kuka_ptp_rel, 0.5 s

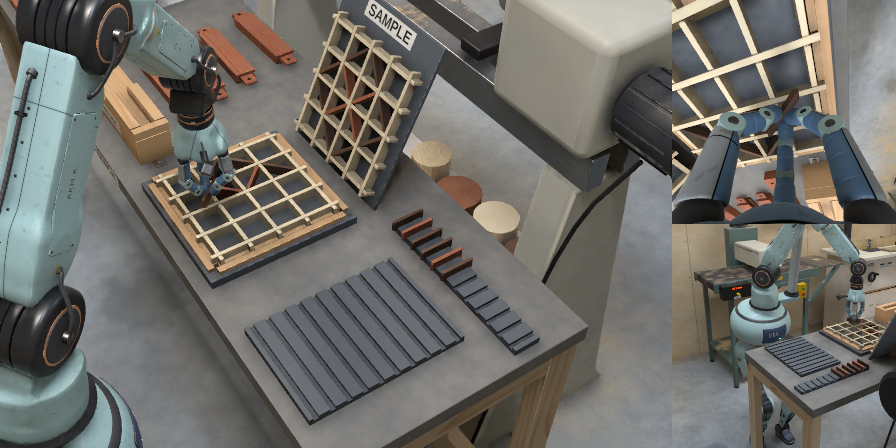R joints -37 20 112 -9 41 -88, 342 267 76, 1 0 -100, -67 74 -1, 1, tips 0 -10 146, 5 5 144, -5 5 144. Torso joints 244. Base. Camera -65 -781 1092, 38 59 -71, 84 -55 -1

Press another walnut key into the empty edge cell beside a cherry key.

PTP_REL {A1 -3.21, A2 1.58, A3 0.34, A4 -1.00, A5 -1.36, A6 1.84}
GRIP(27.5)
